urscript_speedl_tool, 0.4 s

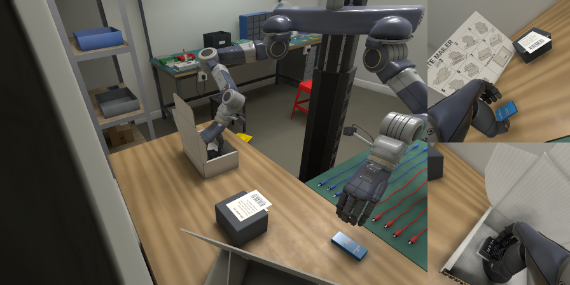R -47 592 837, 0 100 0, -89 0 -45, 37, tips 15 20 124, 21 72 125, 4 72 125, -13 71 122, -27 68 109. L 323 531 464, 0 100 0, 80 0 60, 49, tips 16 -14 124, 21 -79 125, 4 -79 125, -13 -80 122, -28 -81 109. Base. Camera 637, -4 54 84, 100 7 0

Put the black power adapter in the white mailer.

speedl(in_tool([0.000, 0.000, -0.014, 0.00, 0.00, 0.00]), a=5) # right
rq_move(191) # right
set_thumb([0.001, -0.051, 0.012]) # right
set_index([0.001, 0.032, 0.007]) # right
set_middle([0.001, 0.017, 0.006]) # right
set_ring([-0.002, 0.009, 0.001]) # right
set_little([0.000, 0.003, 0.000]) # right
speedl(in_tool([-0.039, -0.038, 0.063, 0.00, 0.00, 0.00]), a=5) # left
rq_move(100) # left
set_thumb([-0.002, 0.011, 0.000]) # left
set_index([0.000, -0.013, 0.000]) # left
set_middle([0.000, -0.012, 0.000]) # left
set_ring([0.000, -0.010, 0.000]) # left
set_little([0.000, -0.011, 0.000]) # left
set_base([0.000, 0.000, 0.000])
